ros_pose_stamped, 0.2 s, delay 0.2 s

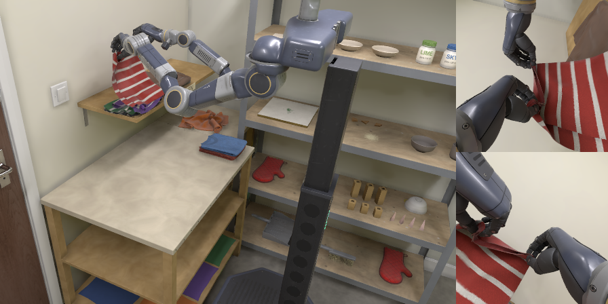R 786 -139 1372, 76 1 -65, 64 14 76, 0, tips 15 42 122, 21 56 124, 4 56 124, -13 53 122, -28 55 110. L 781 -15 1348, 75 -5 -66, -30 86 -40, 0, tips 16 -39 123, 21 -55 125, 4 -53 125, -13 -50 122, -28 -51 109. Base. Camera -221 1254 1837, 31 -80 -50, -91 -40 7
right_pose: {position: {x: 0.7865, y: -0.1390, z: 1.3721}, orientation: {x: 0.593, y: 0.686, z: 0.280, w: 0.315}}
right_gripper: {position: 0.0000}
right_thumb: {thumb_x: 0.0150, thumb_y: 0.0419, thumb_z: 0.1222}
right_index: {index_x: 0.0206, index_y: 0.0559, index_z: 0.1244}
right_middle: {middle_x: 0.0037, middle_y: 0.0564, middle_z: 0.1244}
right_ring: {ring_x: -0.0125, ring_y: 0.0526, ring_z: 0.1218}
right_little: {little_x: -0.0278, little_y: 0.0551, little_z: 0.1095}
left_pose: {position: {x: 0.7810, y: -0.0149, z: 1.3481}, orientation: {x: -0.228, y: 0.883, z: -0.128, w: 0.391}}
left_gripper: {position: 0.0002}
left_thumb: {thumb_x: 0.0160, thumb_y: -0.0387, thumb_z: 0.1233}
left_index: {index_x: 0.0205, index_y: -0.0549, index_z: 0.1247}
left_middle: {middle_x: 0.0035, middle_y: -0.0530, middle_z: 0.1252}
left_ring: {ring_x: -0.0130, ring_y: -0.0497, ring_z: 0.1219}
left_little: {little_x: -0.0280, little_y: -0.0508, little_z: 0.1089}
base: {forward: 0.0000, left: 0.0000, turn_left: 0.000}

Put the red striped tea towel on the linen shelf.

right_pose: {position: {x: 0.8124, y: -0.1394, z: 1.3352}, orientation: {x: 0.594, y: 0.682, z: 0.284, w: 0.319}}
right_thumb: {thumb_x: 0.0159, thumb_y: 0.0473, thumb_z: 0.1201}
right_index: {index_x: 0.0203, index_y: 0.0512, index_z: 0.1226}
right_middle: {middle_x: 0.0038, middle_y: 0.0547, middle_z: 0.1237}
right_ring: {ring_x: -0.0125, ring_y: 0.0525, ring_z: 0.1219}
right_little: {little_x: -0.0278, little_y: 0.0550, little_z: 0.1095}
left_pose: {position: {x: 0.8097, y: -0.0144, z: 1.3133}, orientation: {x: -0.226, y: 0.881, z: -0.129, w: 0.396}}
left_gripper: {position: 0.0000}
left_thumb: {thumb_x: 0.0161, thumb_y: -0.0468, thumb_z: 0.1206}
left_index: {index_x: 0.0202, index_y: -0.0494, index_z: 0.1227}
left_middle: {middle_x: 0.0039, middle_y: -0.0516, middle_z: 0.1241}
left_ring: {ring_x: -0.0128, ring_y: -0.0503, ring_z: 0.1214}
left_little: {little_x: -0.0279, little_y: -0.0507, little_z: 0.1089}
base: {forward: -0.0001, left: 0.0000, turn_left: 0.000}
